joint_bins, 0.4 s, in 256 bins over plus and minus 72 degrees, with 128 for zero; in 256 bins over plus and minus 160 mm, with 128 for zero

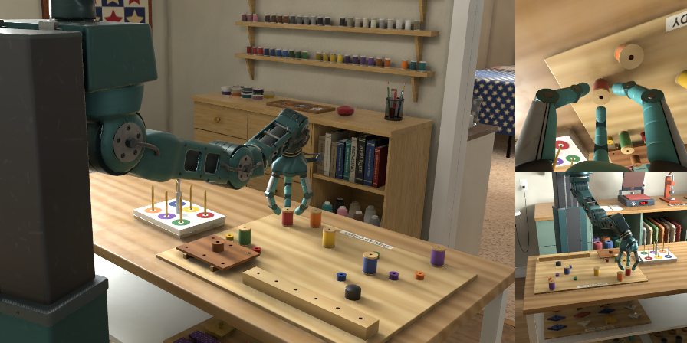R joints 9 65 42 21 -72 148, 724 -60 898, 0 0 -100, -92 -39 0, 42, tips 0 -29 152, 25 14 152, -25 15 153. Torso joints 566. Base. Camera -633 -582 1404, 88 39 -27, 42 -91 2

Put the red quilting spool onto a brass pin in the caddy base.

128 127 127 128 130 127 54 128 132 128 125 126 128 132 125 128 128 128 128 128
